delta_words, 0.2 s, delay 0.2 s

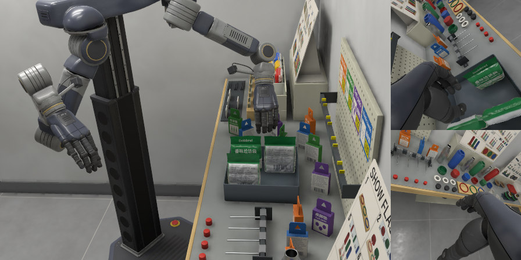R -352 600 993, 0 100 -1, 76 0 -64, 96, tips 15 -12 123, 21 106 124, 4 106 125, -13 107 122, -28 104 102. L 154 700 1274, 0 100 5, 9 -5 100, 26, tips 15 -26 125, 21 -67 126, 4 -67 125, -13 -68 121, -28 -70 110. Base. Camera 1708, -4 48 88, 100 9 0

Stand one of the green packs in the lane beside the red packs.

R right 0 tipaway 0t500500500 L left 17 down 2 near 51 cw 7 close 1t500500499i500500500m500500500r500499500l500500500 B500500500
